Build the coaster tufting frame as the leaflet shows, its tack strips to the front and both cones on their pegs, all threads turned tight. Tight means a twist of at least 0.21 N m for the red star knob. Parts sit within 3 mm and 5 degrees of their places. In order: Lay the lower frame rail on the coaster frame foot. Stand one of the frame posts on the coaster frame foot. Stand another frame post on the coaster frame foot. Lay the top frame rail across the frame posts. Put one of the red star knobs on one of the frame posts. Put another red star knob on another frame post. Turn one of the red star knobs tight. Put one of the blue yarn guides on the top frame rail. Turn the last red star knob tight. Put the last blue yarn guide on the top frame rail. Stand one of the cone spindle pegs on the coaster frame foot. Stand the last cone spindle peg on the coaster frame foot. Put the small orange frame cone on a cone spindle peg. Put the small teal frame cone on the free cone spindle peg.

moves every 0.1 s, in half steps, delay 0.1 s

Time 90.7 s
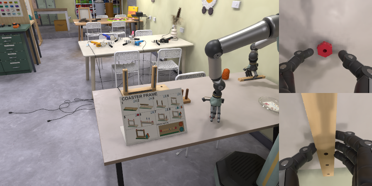C530 R777698683527596508472500596030t500475644i523523646m500523646r477523646e796576641 L632708537501600500518500598047t500534645i523399630m500470646r477398630e598577503

L501520499
L501510499r500499499
hold
R500498497
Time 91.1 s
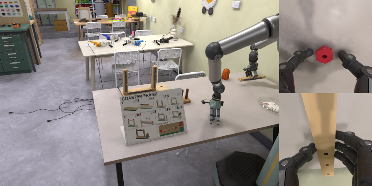C530 R777698683527596508472500596030t500475644i523523646m500523646r477523646e796576641 L632713538501600500518500598048t500534645i523398629m500469646r477399630e599580504

Lr500498498
Lt500499500m500501501
L500502497t500495500m500504501
Lt500492500m500508500
Lt500489500m500511500r500498498
Lt500489500m500512500
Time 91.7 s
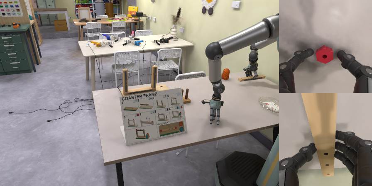C530 R777698683527596508472500596030t500475644i523523646m500523646r477523646e796576641 L632713537501600500518500598044t500531645i523398629m500469646r477399631e599580504

Lt500498500m500502500
Lt500494498i500503503m500507498r500500499
Lt500491497i500506505m500511496r500503503
R500490497503500500500 L499500496i500506505m500512497r500506505
